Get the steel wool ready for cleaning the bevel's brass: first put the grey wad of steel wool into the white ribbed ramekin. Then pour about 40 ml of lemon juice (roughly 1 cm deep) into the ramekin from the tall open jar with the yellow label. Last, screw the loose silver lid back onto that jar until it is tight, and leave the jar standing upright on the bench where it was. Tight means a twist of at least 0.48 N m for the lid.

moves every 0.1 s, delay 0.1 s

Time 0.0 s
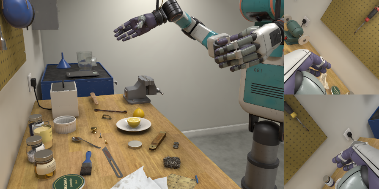C516 R484505504446536424425520563093t515490622i521603619m504605623r487605619l472601598e568506592 L549512405413531538534483592093t515510622i521397619m504395623r487394619l472399598e635543357

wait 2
Li501500500r500508502l500502501
Li502500500m501500500r500536501l501519507
Lm502500500r501558485l504543503
Li502500500r503562465l509561482
Lr504541461l509550468
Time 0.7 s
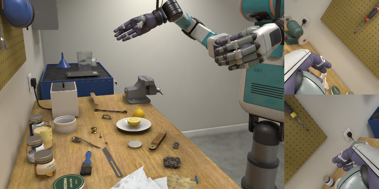C516 R484505504446536424425520563093t515490622i521603619m504605623r487605619l472601598e568506592 L549512405413531538534483592093t515510622i523397619m505395623r487439616l473427605e635543357

Lr503518470l507528470
Lr501505486l503509483
Ll502502494
R501497500e502495500 L500497500r500501497e495504503
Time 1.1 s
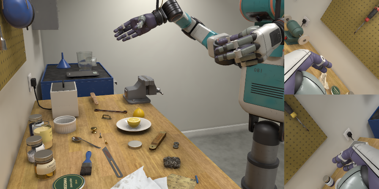C516 R484505504446536424425520563093t515490622i521603619m504605623r487605619l472601598e568506592 L549512405413531538534483592093t515510622i524397619m506395623r491468581l481467574e635543357

R501490501e503486500 L501490501l501500498e487507508
R501482501e503478501 L501482501e483505512
R500476501e502473500 L501476501e482500514
R500473500e501472500 L500474500e481496514
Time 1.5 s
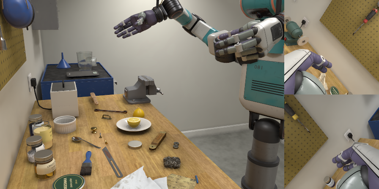C516 R485501504446536424425520563093t515490622i521603619m504605623r487605619l472601598e569500592 L549507405413531538534483592093t515510622i524397619m506395623r491469578l481468571e630545360

R500476500e501475500 L499477500e483495513
R500481500e501478500 L499481500e487496513
R500484500e500479501 L500484500e489499514
R500489499e501481501 L500489500e490504516
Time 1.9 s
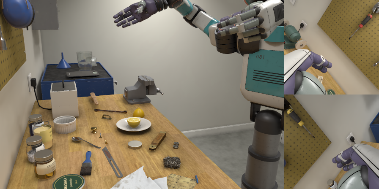C516 R484490504446536424425520563093t515490622i521603619m504605623r487605619l472601598e570489592 L549497405413531538534483592093t515510622i524397619m506395623r491469578l481468571e623542366

Le490508514
hold
hold
hold
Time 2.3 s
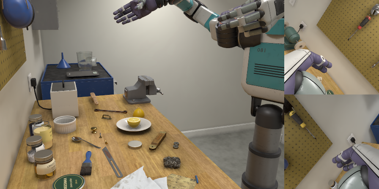C516 R484488504446536424425520563093t515490622i521603619m504605623r487605619l472601598e570484593 L549495405413531538534483592093t515510622i524397619m506395623r491469578l481468571e620545371

hold
hold
R499502499498500498500
R496507497494501495500
R493513493490501491500
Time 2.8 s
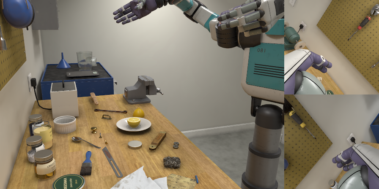C516 R484489503447535423425523562093t515490622i521603619m504605623r487605619l472601598e569485592 L549494405413531538534483592093t515510622i524397619m506395623r491469578l481468571e620545371

R491520489485501486500e480513497
R489526485482502482500e474516495
R488532480479504478500e470517493
R489538474477505473500e465519489
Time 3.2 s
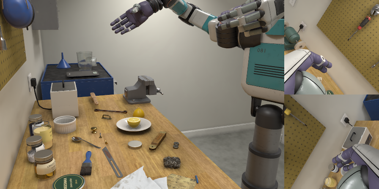C516 R480498498452527417436554555093t515490622i521603619m504605623r487605619l472601598e558491590 L549494405413531538534483592093t515510622i524397619m506395623r491469578l481468571e620544371

R491544468477506469500e462521486
R495549462478507466500e459521480
R500553457480509462500e458522477
R506555453483510459500e457522471
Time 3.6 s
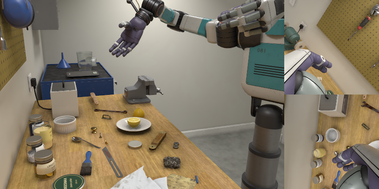C516 R476519482454520413478592532093t515490622i521603619m504605623r487605619l472601598e540501582 L549494405413531538534483592093t515510622i524397619m506395623r491469578l481468571e620544371

R513556449487511458500
R520556448492512457500
R527554449497513457500e462518457 Le501500500
R534552451501513458500e465513455
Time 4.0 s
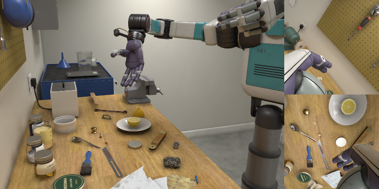C516 R483545459456535417545588513093t515490622i521603619m504605623r487605619l472601598e522510565 L549494405413531538534483592093t515510622i524397619m506395623r491469578l481468571e620544371

R538547455506513461500e470512454
R540544460510513464500e474511453 L501500500
R541539466513513467500e478509451
R540533471515512471500e482504453
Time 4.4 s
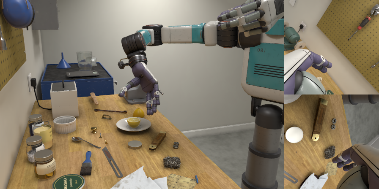C516 R498564442467561428585553506093t515490622i521603619m504605623r487605619l472602598e512513550 L549494405413531538534483592093t515510622i524397619m506395623r491469578l481468571e620544371

R538529477516511476500e486501456
R534524481516510480500e490502461
R530519486515508484500e493502465
R525516490513507487500e495500470
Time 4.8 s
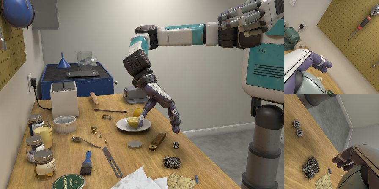C516 R515579432485586451599516498093t515490622i521603619m504605623r487605619l472602598e505515530 L549494405413531538534483592093t515510622i524397619m506395623r491469578l481468571e620544371

R519512492511506490500
R513508495508505494500
R508504498505503497500
R504501499502501498500
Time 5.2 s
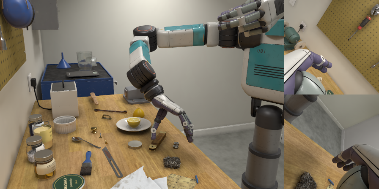C516 R524585428495594467599501490093t515490622i521603619m504605623r487605619l472602598e504515520 L549494404413531538534483592093t515510622i524397619m506395623r491469578l481468571e619545371

R502500500
hold
hold
hold
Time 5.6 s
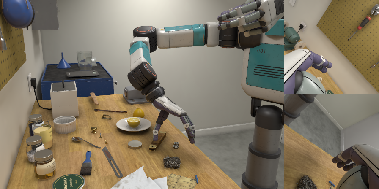C516 R525585428497595469599500489093t515490622i521603619m504605623r487605619l472602598e504515519 L549494405413531538534483592093t515510622i524397619m506395623r491469578l481468571e619545371

hold
R500503499t500502500i500498501m500498500r500498500l500499501
R500508498t500505500i500495502m500494500r500495500l500496502
R499516496t500509500i500492502m500491500r500491500l500494503
R499522495501500501500t500511500i500491503m500489500r500490500l500492504
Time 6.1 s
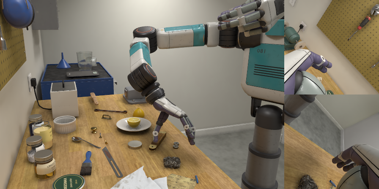C516 R525588428497595469599500489093t515493622i521600620m504602623r488602620l472599600e504517517 L549494405413531538534483592093t515510622i524397619m506395623r491469578l481468571e619545371

R499524495t500511500i500490502m500489500r500489500
R499522496t500505500m500495500r500496500l501495502e501508490
R500519499t500504500i500498501m500495500r500496500l501498501
R501515500t500503500i500497501r500497500l500497501
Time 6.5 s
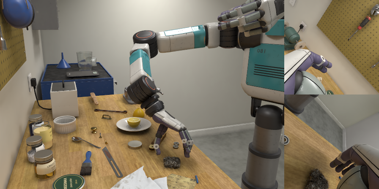C516 R524597426496595470599500489072t515504622i521590622m504591623r488591620l472592603e504521513 L549494405413531538534483592093t515510622i524397619m506395623r491469578l481468571e619544371

R500510500l500499501
R500505500t500499500m500500499l500498501
Rt500504500i500495501m500498500
Rt500499500i500501500m500499500l500501500
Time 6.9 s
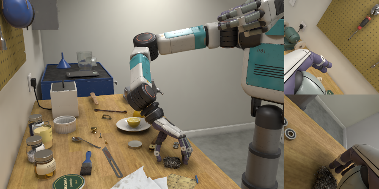C516 R524602426496595470599501489067t515506622i521587623m504589623r488589620l472590604e504523512 L549494405413531538534483592093t515510622i524397619m506395623r491469578l481468571e620545371

R500500500t500503500i499500500l500499500
R500500500t500499500i500502500
Ri500501500
R501500500
R501502500499500499500l500498501
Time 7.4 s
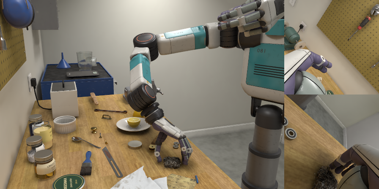C516 R524603426496595470599501489065t515507622i521587623m504587623r488589620l472588604e504523512 L549494405413531538534483592093t515510622i524397619m506395623r491469578l481468571e620545371

hold
R500502501l500499500
Rl500502499
Rl500502499
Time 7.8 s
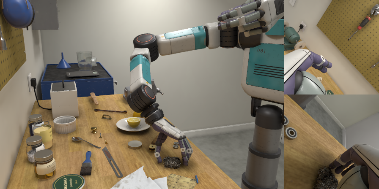C516 R525603426497595469599500489065t515507622i521588623m504587623r488589620l472587605e505524512 L549494405413531538534483592093t515510622i524397619m506395623r491469578l481468571e620545371

Rt501500500l501500500
hold
Rt501502500m500498500r500499500l500505498
Rt501505500i500496500m500495500r500496500l499503499
Rt501509500i500493500m500491500r500492500l499499501
Rt500512500i500490500m500489500r500490500
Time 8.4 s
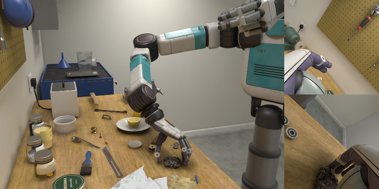C516 R524603426496595469599500489064t515508622i521587623m504586623r488588620l472591603e505524512 L549494405413531538534483592093t515510622i524397619m506395623r491469578l481468571e620545371

Ri500489500m500489500r500489500l500495502
Ri500488500m500489500r500489500l501494502
Rt501504500i500489500m500495500r500489500l501492502
Rt501505500i500489500m500495500r500494500l501490502
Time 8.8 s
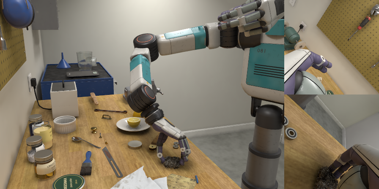C516 R525603426497595469599499489043t514518622i521578623m504573623r488575620l472586605e505524512 L549494405413531538534483592093t515510622i524397619m506395623r491469578l481468571e620545371

Rt501507500i500493500m500496500r500496500l500489502
Rt501508500i501493500l500489501
Rt501501499i501493499m500499499r500498500l500495500
Rt502519495i500483497m500493498r500495500l500495500
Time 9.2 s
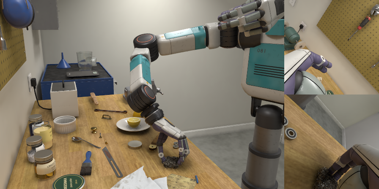C516 R525603426497595469599499489036t515520623i521572624m504569623r488568620l472573608e505524512 L549494405413531538534483592093t515510622i524397619m506395623r491469578l481468571e620545371

Rt504534487i499475494m500488496r500492500l500494500
R499500501t504538484i499473493m500486496l500491500
R498496501t503526489i500482495m500490497r500495500l500492500
R496487502t501510497i500491497m500494499r500495500l500493500
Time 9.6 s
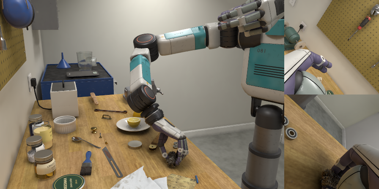C516 R525603426497595469599499489003t517540617i520556621m504561621r488561620l472565608e505524513 L549494405413531538534483592093t515510622i524397619m506395623r491469578l481468571e620545371

R493480505500501500500t500501501i500494498m500498500l500495500
R486475510500504500500t499495503i499497499m500499501r500495500l500495500
R478473514500508500500t499493503i500499500r500495499l500496499
R468473520500512500500m500499501
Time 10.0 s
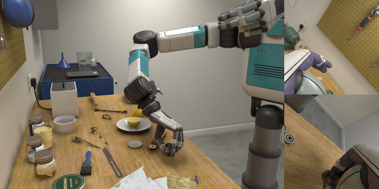C516 R521595428496595469599500486005t516538619i521556621m504559621r488557620l472558608e504520517 L549494405413531538534483592093t515510622i524397619m506395623r491469578l481468571e620545371

R462474524500515500500l500498500
R459475526500516500500t500503499i500497499m500497500r500497500l500498500
R458477527500517501500t500503499m500498500
R456481527500518501500t500503500i500498500
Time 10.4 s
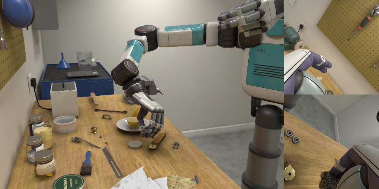C516 R505584438490595470594500465012t515530621i521556621m504558623r487554620l472555607e506514531 L549494405413531538534483592093t515510622i524397619m506395623r491469578l481468571e620545371

R455487528500518500500t500502500e507492524
R453493529500518500500e506494519
R453498529500518501500m500498500r500498499l500499500
R452501530500519501500
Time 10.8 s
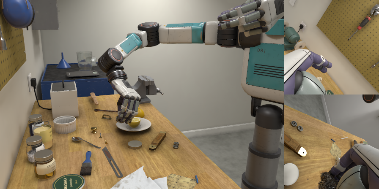C516 R484578451481595474581500441013t515529622i521556622m504558623r487552620l472553607e509511542 L549494405413531538534483592093t515510622i524397619m506395623r491469578l481468571e620545371

R452501530499519501500r500497499l500499500
R452500529499518501500i500498499l500499500
R452500529500519501500
R452501529500519500500
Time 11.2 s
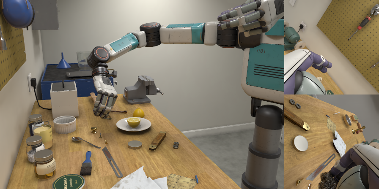C516 R462578465474594480561500421012t515529622i521556621m504557623r487551619l472552607e511512547 L549494405413531538534483592093t515510622i524397619m506395623r491469578l481468571e619545371

R451501530500519501500
R451501529500519501500
R453501528500518501500
R458501525500516501500e494501484
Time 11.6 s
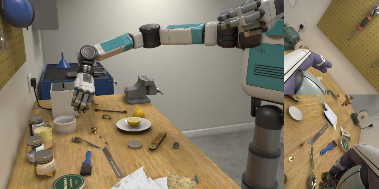C516 R440579478469594488535499406012t515529622i521556621m504557623r487550619l472552607e510513546 L549494405413531538534483592093t515510622i524397619m506395623r491469578l481468571e619545371

R465500521500514501500
R477499514500509501500
R488500508500505501500
R495500503
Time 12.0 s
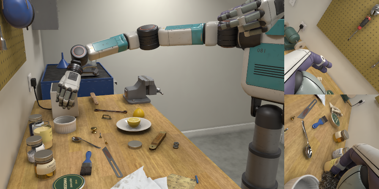C516 R425579488467594494515499401012t515529622i521556621m504557623r487550619l472552607e508515539 L549494405413531538534483592093t515510622i524397619m506395623r491469578l481468571e620544371

hold
hold
hold
hold
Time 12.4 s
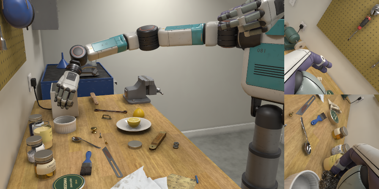C516 R424579489466594495513499401012t515529622i521556621m504557623r487550619l472552607e507515538 L549494405413531538534483592093t515510622i524397619m506395623r491469578l481468571e620545371

R499502500
R498507501501500500500
R496513502
R494518502
R495520502
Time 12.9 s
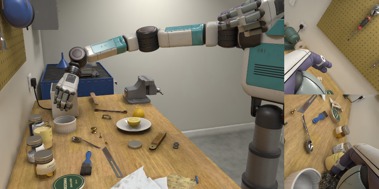C516 R422583489466594496513500401012t515529622i521556621m504557623r487550619l472552607e506519533 L549494405413531538534483592093t515510622i524397619m506395623r491469578l481468571e620544371

R498518501
R500511501
R501506501
R500502500
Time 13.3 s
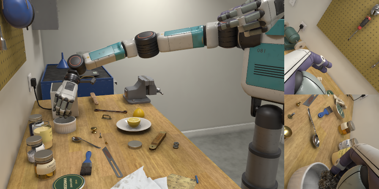C516 R421590490466594495514500401012t515529622i521556621m504557623r487550619l472552607e506522530 L549494405413531538534483592093t515510622i524397619m506395623r491469578l481468571e620544371

hold
hold
hold
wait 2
R501499501
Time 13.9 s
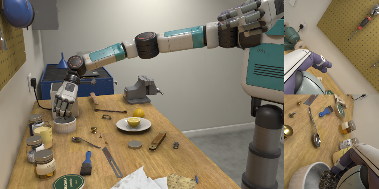C516 R421591490466594496513500401012t515529622i521556621m504557623r487550619l472552607e506523529 L549494405413531538534483592093t515510622i524397619m506395623r491469578l481468571e620544371

hold
R500499501
hold
hold
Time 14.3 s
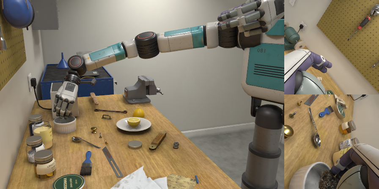C516 R421590490466594496513500401012t515529622i521556621m504557623r487550619l472552607e506522529 L549494405413531538534483592093t515510622i524397619m506395623r491469578l481468571e620545371

Ri500499500 L500500500t500498500i500501500m500502500
Rt499496501i500507502m500508501r499510502l498508501 L499501499500500501500t500495500i500504501m500505500e506498497
R500499500t499483501i500524503m500523502r499523503l497527501 L496503498500499502500t500491500i500507502m500508500e509501497
R501498500t500475500i500532501m500532500r500537501l499537497 L493506496500499503500t500489500i500509503m500510500
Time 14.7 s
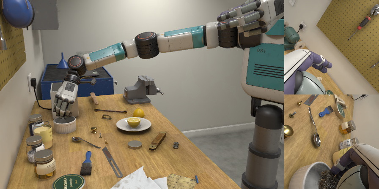C516 R421591490466594496513500401015t515528622i521558622m504558623r487552620l472553607e506522529 L548495405413531538534483592093t515508622i524398619m506397623r491469578l481468571e621544370

R501498500t500477499i499530499m501526499r501533498l502531495 L488509494500498504500t500489500i500509503m500511500
R500498500t500485498i499519498m501517498r502521497 L484512492499497506500t500495500i500509502m500505500
R500498500t500495499i500507499r501509498l502507497 L481514491499497507500t500496500i500502501m500505500
Rt502500499i500501500m500503499 L479516489499498508500t500497500i500503501m500503500
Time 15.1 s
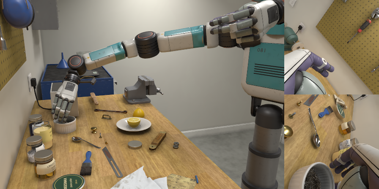C516 R421590490466594496513500401074t515502623i521592622m504590624r487590620l471590604e506522529 L543498402410525535533486594073t515496622i524409622m506408623r491469578l481468571e624550372

R500498501t500501500 L479517490497498508500
Ri500499500 L480517491496498508500t500498500i500504501
L480516492495498508500t500488500i499508501m500507500r500501496l501500497e511518509
R501499500 L481516492494499508500t500499500i500501500m500501500r500500499l501500500
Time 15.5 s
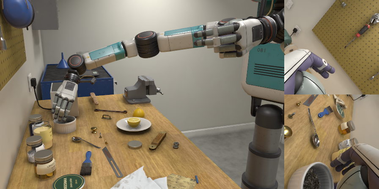C516 R421589490466594496513500401076t515502622i521593622m504593623r487593620l472592603e506522530 L532506397406514531531495595066t515493622i524412623m506411623r491469578l481468571e630562378

R501497500 L482517492493499508500t500493500i500501500m500505500r500500499l501500499
R502495500 L483517493491500507500t500506500i500496500m501497500r500499502l501500502
R505489501 L484516495490501506500r500500501
R508482502498501501500 L485516496489502506500
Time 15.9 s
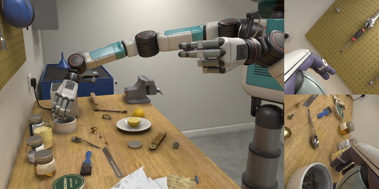C516 R421588490466594496513500401076t515502622i521593622m504593623r487593620l472592603e506521531 L525513394405508530530508595058t515488622i524414623m506415623r491469577l482468570e634567381

R509477500494504503500 L486516497487502506500
R509475497491507504500 L487516497486503505500
R507476493488509505500 L488516498486504504500e507501498
R504480491485511506500 L489515498485505504500
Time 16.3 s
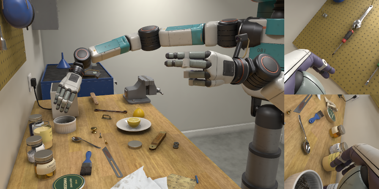C516 R425578489461591489506491401076t515502622i521593622m504593623r487593620l472592603e512514549 L517521392406506532533531589066t515493622i524412623m507412623r491469578l482468571e638570383

R503483489485512506500 L489515499483506503500
R502485489485513506500 L490515500482506502500
R502487488485513505500 L491515501482507501500
R502489488486513504500 L492514502482508500500
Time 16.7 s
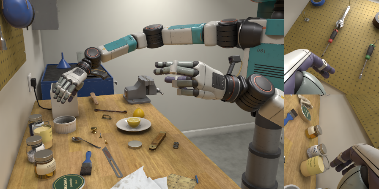C516 R426571484451585479491471405076t515502622i521593622m504593623r487593620l472592603e516514556 L513527392408511538538552577066t515493622i524412623m507412623r491469578l482468571e639569381

R501492489488511503500 L494511502485507499500
R500495492490509502500 L496509502487506499500
R501496493491508502500 L497508502488505499500
R501497493492508501500 L497507502490505499500
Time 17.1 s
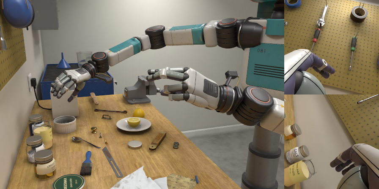C516 R426567479442577473476452416076t515502622i521593622m504593623r487593620l472592603e519518560 L510534394413522544546570555066t515493622i524412623m507412623r491469578l482468571e640563376

R501498494492507500500 L498505503491505499500
R501498493492506500500 L498505503492504498500
R500498496492506500500 L499505502493503498500
R500498496492506500500 L499505502493504498500
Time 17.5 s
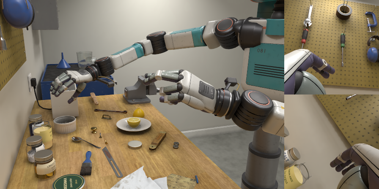C516 R426566476439573470467442425076t515502622i521593622m504593623r487593620l472592603e521526561 L509537395417530546550575542066t515493622i524412623m507412623r491469578l482468571e639558372

R500498496490507499500 L498506503491505498500
R500498494484510497500 L498507505487507497500
R500499494479513496500 L498510507484508496500
R500500497475515495500 L498512508482510495500
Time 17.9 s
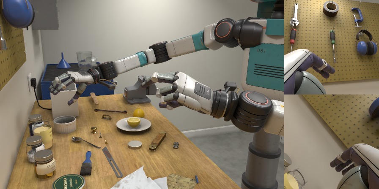C516 R426566474438570465459432439076t515502622i521593622m504593623r487593620l472592603e524537560 L508540396421539548555578528066t515493622i524412623m507412623r491469578l482468571e638552368

R500500498472515493500 L498513509480511493500
R500500497470515492500 L499513511479511492500
R500500497469515492500 L500513512479512492500
R501501496469515492500 L501513513479512491500
